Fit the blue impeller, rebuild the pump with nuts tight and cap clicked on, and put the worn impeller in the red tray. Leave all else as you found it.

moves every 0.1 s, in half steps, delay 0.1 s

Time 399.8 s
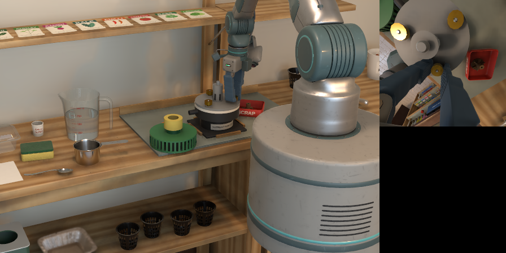C524 R538691734500600501552500585023e554555672

hold
hold
R499498498500474500500
R497498502500430500500
R493498504500400500500
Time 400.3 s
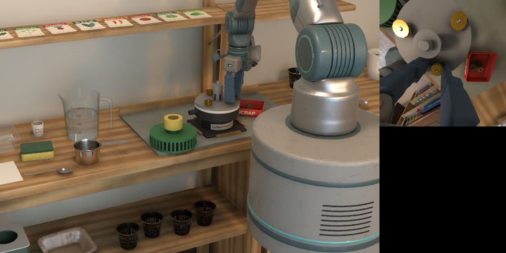C524 R538691734500600500540500592033e554555672

R488498502500390500500
R486498498500388500500
R487498493500388500500
R488498490502388501500
R490498488502388501500
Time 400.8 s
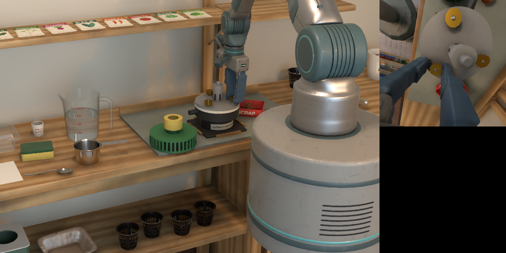C524 R535691734500600499444501583033e552557672

R492498485500388500500
R493500482500388500500
R494500479500388500500
R499498482502388499500
R503500484500388500500
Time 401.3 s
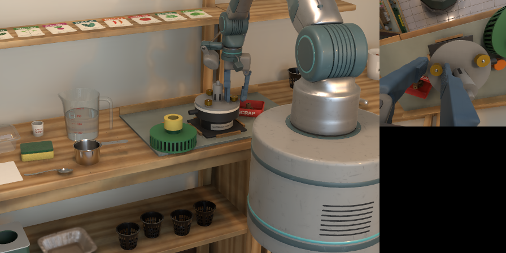C524 R533691731500600500400500496033e551555671

R506498485500388500500
R507500481501388498500
R509498485502388497500
R515498490501388499500
R518498495500388500500
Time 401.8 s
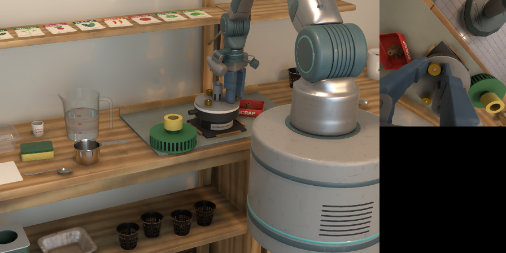C524 R534691728500600500443500418033e551553670

R519498498502388499500
R516498501502388500500
R514498502500412498496
R505498503500456498500
R501498503500488500483
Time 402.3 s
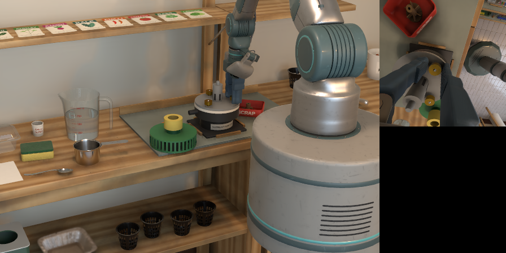C524 R538691728500600500538500408030e553552670

R499498502500500500500
hold
hold
R499498493500526500492
R494498493500568500500
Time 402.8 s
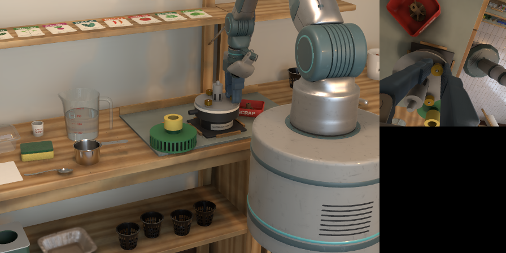C524 R538691729500600500538500408023e553553671

R491498495500598500500
R491498496500610500500
R490498500500612502500
R490498502500610502500
R493500503501610502500
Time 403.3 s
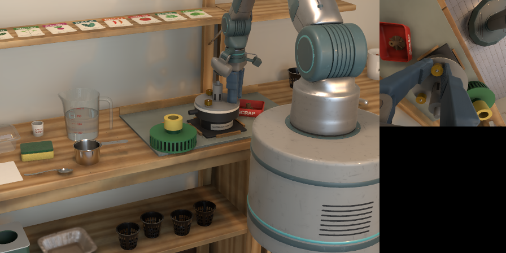C524 R535691729501600500452500412023e552553670

R493500505501610502500
R496500507501610501500
R497500508500608500500
R501500509500610500500
R503500509500610500500
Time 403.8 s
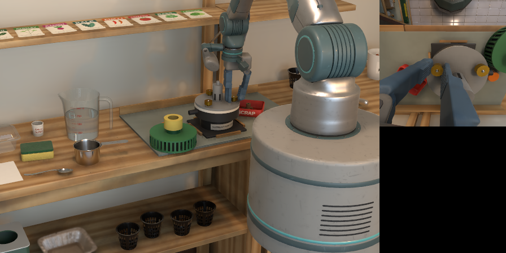C524 R534691731500600499400500493023e551555671

R506500508500608500500
R508500506500608500500
R510500507500610500500
R512500504499612498500
R511500502499586499500
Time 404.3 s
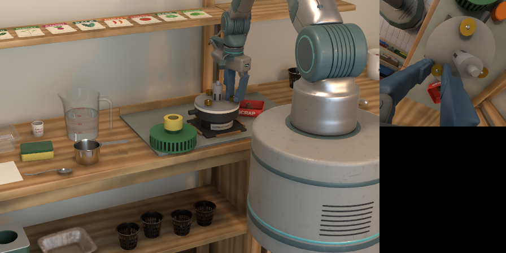C524 R535691734499600500440500580023e552556672

R508500498498542499500
hold
R503500497498502499500
hold
hold
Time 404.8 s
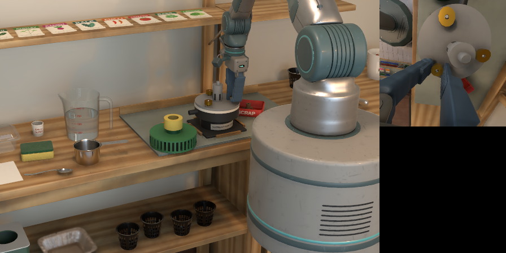C524 R535691734500600500466500594023e552556672

R507500498500524500500
R510500497500548500500
R511500497498560499500
R511500496498556500500
R508500497498536500500
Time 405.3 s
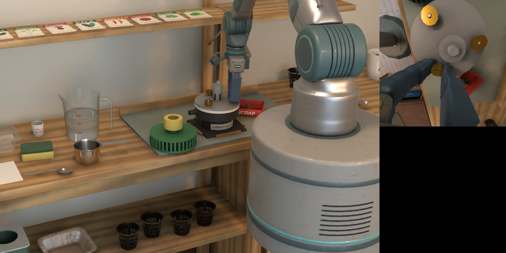C524 R536691734500600500498500600023e553556672

R506500496
R504500496500504500500
hold
hold
R506500495498518500500
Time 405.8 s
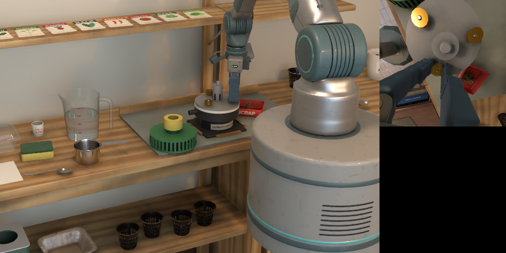C524 R537691734500600500510500600023e553556672

R508500495498534500500
R509500495498544500500
R509500494500542500500
R507500494500528500500
hold
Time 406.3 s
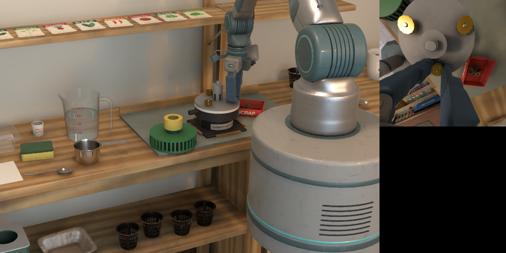C524 R538691734500600501538499593023e554555672

hold
R501498497500500500500
hold
hold
hold
R501498497500500500510
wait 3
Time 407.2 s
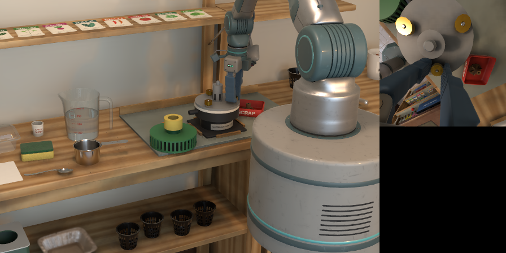C524 R538691734500600501539499592033e554555672

R501498497
R504498498
R507498501498502501500
R507492501
R505484502
R502466499
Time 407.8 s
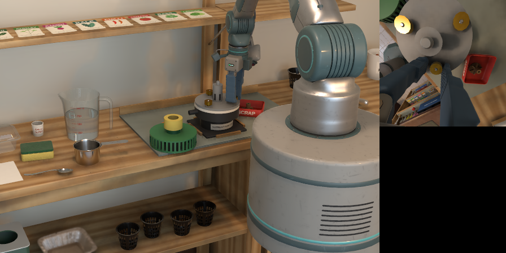C524 R538691735500600500540501592033e554556673

R499450498
R495452493502494499500
R489468485500484500535
R476486469500468500500
R462496456500450500500
